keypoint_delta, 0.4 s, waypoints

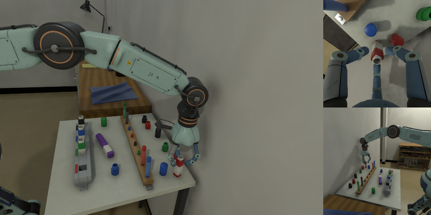R 114 445 486, 1 100 -1, 74 0 67, 41, tips 0 -29 146, 25 15 146, -25 14 146. Base. Camera 519, 5 46 89, 99 -11 0

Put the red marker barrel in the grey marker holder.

R500500500506500506494500493t500505500i496497500m505497500 B500500500
